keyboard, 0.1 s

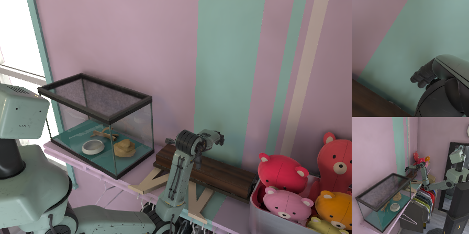R 126 701 951, 17 94 30, 51 -35 79, 115, tips 19 -13 148, 27 125 149, 5 126 150, -16 126 145. Camera 864, 0 49 87, 100 0 0

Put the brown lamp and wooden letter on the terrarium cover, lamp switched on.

> a3 f6 w3 k1
